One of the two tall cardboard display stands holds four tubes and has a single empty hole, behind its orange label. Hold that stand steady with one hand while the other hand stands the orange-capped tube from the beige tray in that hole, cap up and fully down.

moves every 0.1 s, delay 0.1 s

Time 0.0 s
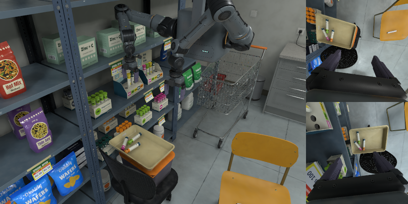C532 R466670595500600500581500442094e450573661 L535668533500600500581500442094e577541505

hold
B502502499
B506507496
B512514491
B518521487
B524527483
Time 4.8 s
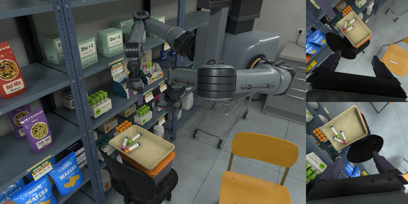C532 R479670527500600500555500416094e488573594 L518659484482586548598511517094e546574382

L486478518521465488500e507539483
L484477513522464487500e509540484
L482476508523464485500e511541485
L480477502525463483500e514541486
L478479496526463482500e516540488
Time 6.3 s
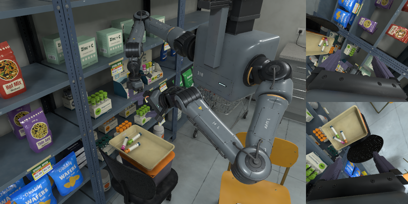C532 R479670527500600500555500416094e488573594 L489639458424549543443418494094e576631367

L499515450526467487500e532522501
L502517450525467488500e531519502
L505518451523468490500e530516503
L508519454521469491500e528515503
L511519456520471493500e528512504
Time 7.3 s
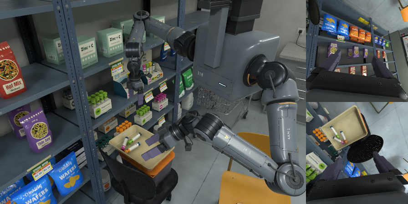C532 R480670527500600500555500416094e488573594 L498658409420560495494483402094e609647369

L514512474509482498500e516503502
L513509478508485499500e514502502
L511508482506487499500e512503501
L509507486504490499500e509502501
L507505489503492500500
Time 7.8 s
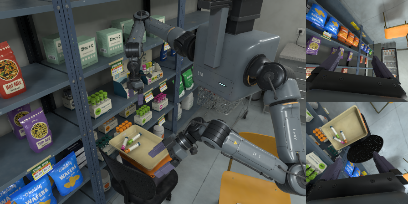C532 R479670527500600500555500416094e488573594 L505664396426564480524498403094e618649370

L505503493502495500500
L503501496501498500500
hold
hold
hold
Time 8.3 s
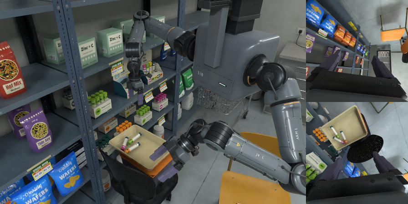C532 R479670527500600500555500416094e488573594 L506665394426564478529500404094e620649370

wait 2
R500502500 L500502500
R500507500e500507500 L500507500e498508500
R500513500e501515501 L500514500e496516500
R500519500e501521501 L500519500e497521500
R500523500e499522500 L500523500e502522500
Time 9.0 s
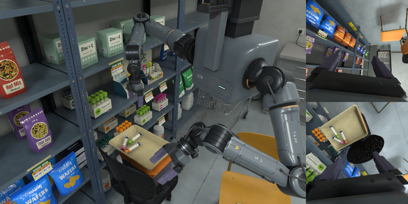C532 R479675527500600500555500416094e488576594 L506669394427564478529500404094e620652370

R500528500e498523498 L500528500e507521500
R500527500e498522498 L500528500e506521500
R500524500e499522499 L500524500e503521500
R500521500e500522500 L500521500e500521500
R500521500e500522501 L500521500e499522500
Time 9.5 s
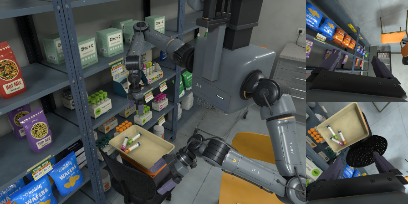C532 R479690527500600500555500416094e488591593 L506684394427564478529500404094e622666370

R500522500e500522500 L500522500e500522501
R500521500e500522500 L500521500e499522501
R500521500e500522500 L500521500e499521500
R500521499e500522500 L500521500e499521500
R500522500e500522500 L500522500e500522500
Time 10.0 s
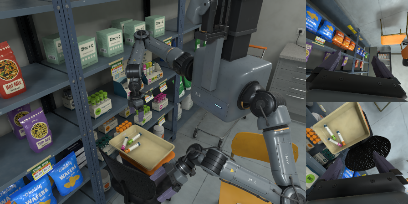C532 R479701527500600500555500416094e488601593 L506695394427564478529500404094e622676370

R500521500e500522500 L500522500e499522501
R500518500e501522501 L500519500e496522501
R500513500e502520502 L500513500e491521501
R500507500 L500507500
L500502500
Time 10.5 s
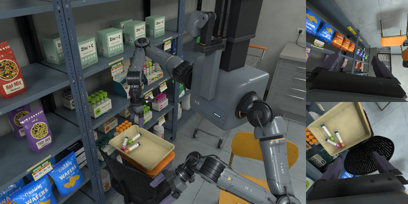C532 R480710527500600500555500416094e488614594 L506705394426564478528500404094e620689370

hold
hold
hold
R500502502500500500460
R498508507500499500460e504507505
R497515514500497500460e508508509
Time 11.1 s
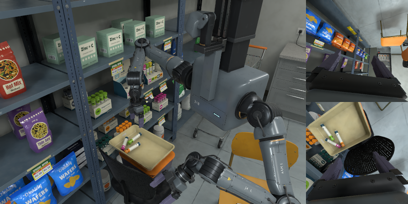C532 R480711527500600500555500416094e488614594 L506705394426564478529500404094e620689370

R496522520500496500500e510500510
R495526523500496501500e509491506
R494529527500496501461e509490506
R493533530499495500500
R493537533500494500500
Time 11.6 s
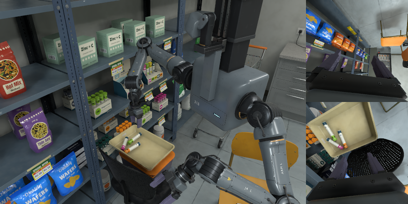C532 R477723538500600500561500421055e493613598 L506705394426564478529500404094e620689370

R493539533500495500500
R491540529501495500500
R489543525502496499500
R488546519503497497500
R487547514504498496500
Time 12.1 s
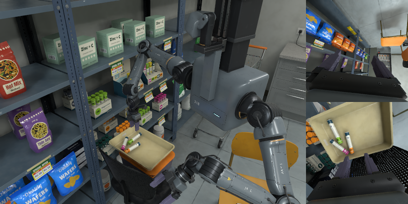C532 R472745555501600501568500427044e494621600 L507705394426564478529500404094e620689370

R486547509505499495500
R485548504506499495500
R486547500507500494500
R486545498507500494500
R487539498506500495500
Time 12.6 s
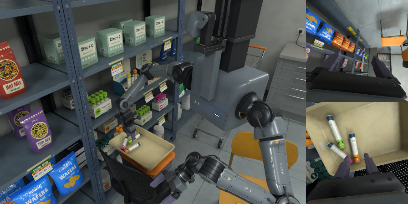C532 R465771560511599510570499428044e498660597 L507705394427564478529500404094e620689370

R491528498505500496500
R494516499
R496507499
hold
hold
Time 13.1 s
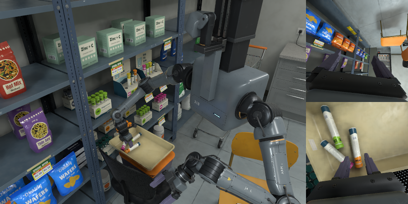C532 R461785559518597517570500429044e495675585 L506705394426564478529500404094e620689370

R500499500
hold
hold
R499508500
R500516500
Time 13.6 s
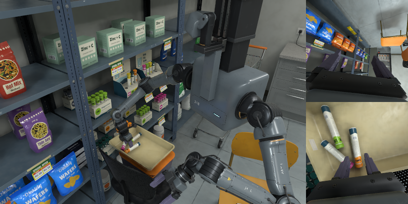C532 R461784559517597517570500428044e496675585 L507705394426564478529500404094e620689370

R501521499
R500523500
R500523499
R500520497
R499513494
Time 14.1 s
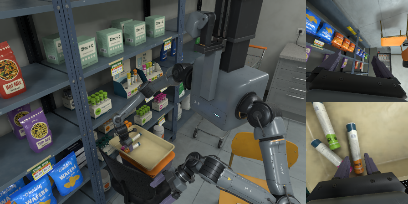C532 R461795559518597517570500428044e496681579 L507705394426564478529500404094e620689370

R498506492
R498502494
R499501498501500500500
hold
hold
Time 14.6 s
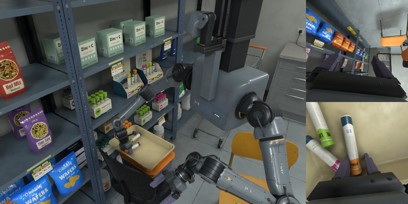C532 R460799556517597517570500428044e495684575 L506705394426564478529500404094e620689370

R500500500500500500460
R500500500500500500460
R500500500500500500460
R501500500500500500460
R501500499
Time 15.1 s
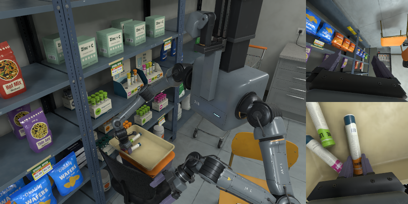C532 R460799556517597518570500428027e495684575 L506705394426564478529500404094e620689370

hold
hold
hold
R500489500
R500477500
R500467500499500500500
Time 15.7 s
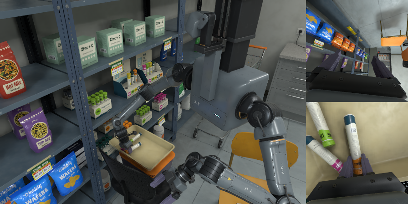C532 R461796556517597518570501429027e496684576 L507705394426564478529500404094e620689370

R501462496498499501500
R503458488495498503500
R506457480493497505500
R507457475491496507500
R508456471489495508500
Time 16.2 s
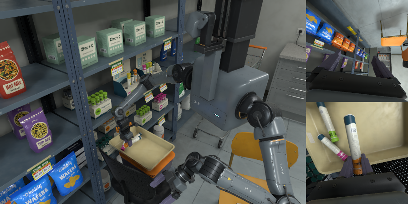C532 R462774549510599510573500431027e497671589 L507705394426564478528500404094e620689370

R508455470489495508500
R508455470489496509500
R508455469488495509500
R508455470488495508500
R508456471489495508500
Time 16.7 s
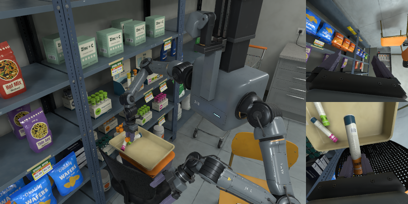C532 R467750533493599490579500438027e496648600 L507705394426564478528500404094e620689370

R508458472490496508500
R506468478492497506500
R503478485494497504500e499474497
R500488492
hold
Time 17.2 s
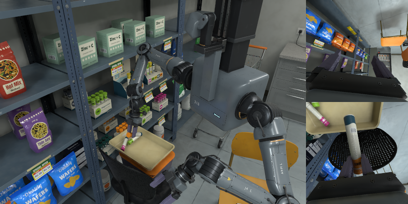C532 R470732521483595475583500444027e493623600 L507705394426564478529500404094e620689370

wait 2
R500500500
hold
B499498498
B497493493
B494487484
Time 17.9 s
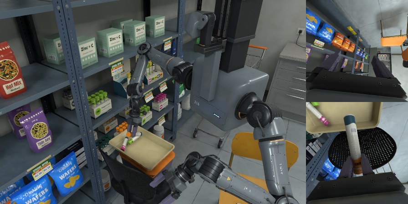C532 R470732522483595475582500443027e493622600 L506705394426564478528500404094e619689370

B491480475
B487472467
B484466460
B481461453
B479456447
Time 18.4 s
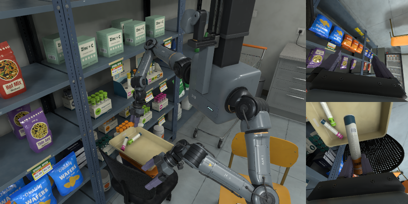C532 R473732552480595477575500434027e504622623 L494705420424564487516500401094e605689381

B476451441
B473447436
B471444432
B470441428
B469439425
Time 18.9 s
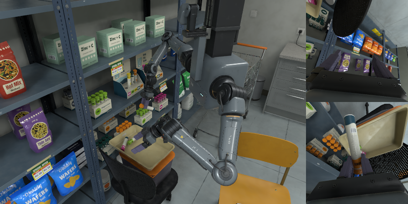C532 R490732609475595482557500418027e535622669 L478705477423564506493500400094e579689411

B468438424
B467437424
B468437424
B468439425
B469441427
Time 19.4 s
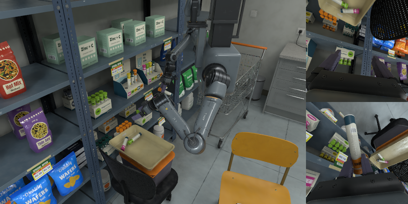C532 R528732672471595491531500405027e588622716 L479705548428564527464500407094e555689456

B471443430
B473446434
B475450439
B477454444
B480459450
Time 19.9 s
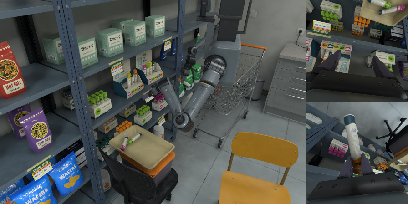C532 R574732714469595498506500400027e645622742 L496705607438564545442500419094e546689500

B483465458
B487471465
B490477472
B493484481
B496491489
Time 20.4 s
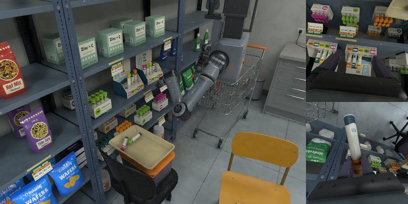C532 R604732733469595502492500400027e682622751 L511705637444564553431500428094e547689526

hold
hold
hold
hold
hold
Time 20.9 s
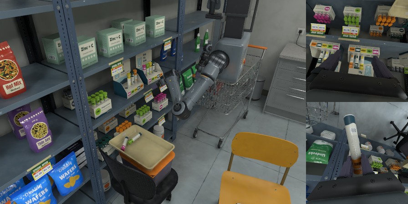C532 R606732733470595503491500400027e686622751 L512705639445564554430500428094e547689529

R491495500500500503500 L498500507500500500460
R479490500501500507500 L496499516500499500460
R467484500501500511500 L493498526499499499460
R460480500501500515500 L492498532499499498500
R455477500501500517500 L490498537499498499500
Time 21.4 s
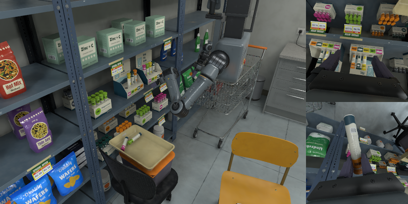C532 R596727733458591504491500400027e687624751 L511704648445565553431500428091e545692538

R453476499501499517500 L491499539499498499460
R453475499502499517500 L491498539499498499460e492498546
R453475500502500517500 L490497539498498499474e490494543
R453475500501500517500 L489497539499498499500e490490539
R454475500501500517500 L490498540499499498500e490488535
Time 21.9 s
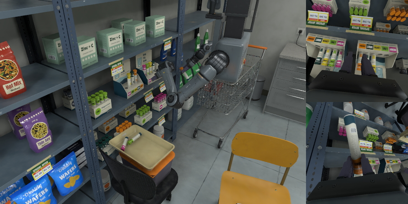C532 R568712733429570506492500400027e687641751 L505703672445568549434500425028e539692568

R455476499501500517500 L490498539499499498500e490485534
R454475499501500518500 L491497539499498499500
R454474499502500518500 L490498539499498499500
R455475499502500517500 L489500538
R457476499501500516500 L487506531500499499500
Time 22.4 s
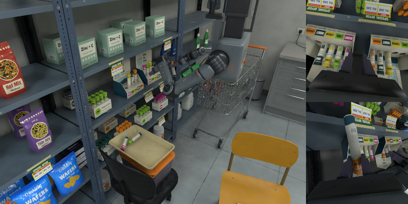C532 R545700733412547507492500400027e682661747 L500702691445570545436500423028e536685584

R461478499501500515500 L485512522
R471483499501500512500 L488514514
R481489499501500508500 L491511508
R491495500 L495506503
L498502501
